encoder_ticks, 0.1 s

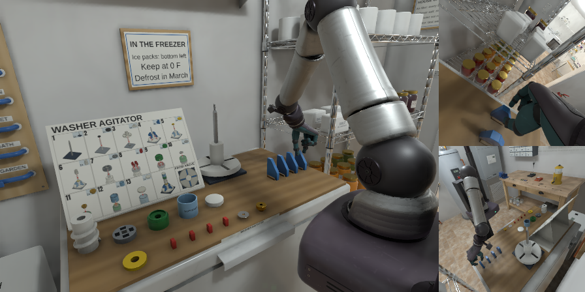R joints 25 35 -10 99 -46 41 102, 437 -360 84, 0 1 -100, -18 -98 0, 12, tips 15 27 125, 16 65 125, 6 44 74, -10 40 66, -22 40 59. Torso joints 681. Base. Camera -32 487 432, 71 -63 -33, -67 -74 -4
2337,2449,1937,3171,1527,2513,3204,12,15,27,125,16,65,125,6,44,74,-10,40,66,-22,40,59,681,0,0,2048

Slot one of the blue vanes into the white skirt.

2331,2474,1927,3176,1512,2489,3232,12,15,27,125,15,66,125,6,43,74,-10,40,66,-22,40,59,681,0,0,2048
